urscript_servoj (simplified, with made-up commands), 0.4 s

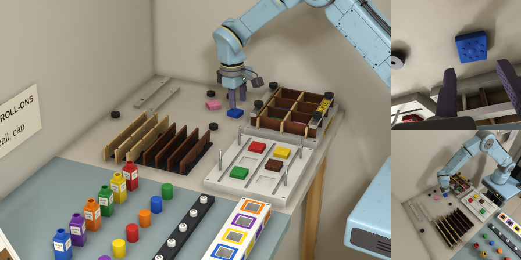R joints 8 47 -1 87 -16 60 -22, 620 -87 50, -8 0 -100, -5 -100 0, 45. Torso joints 455. Camera -123 1366 855, 45 -75 -48, -86 -52 1
servoj([0.1427, 0.8166, -0.0148, 1.5147, -0.2761, 1.0437, -0.3898])
rq_move(96)
set_torso([0.455])

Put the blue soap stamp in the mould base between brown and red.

servoj([0.1509, 0.8790, -0.0135, 1.4829, -0.2656, 1.0059, -0.3842])
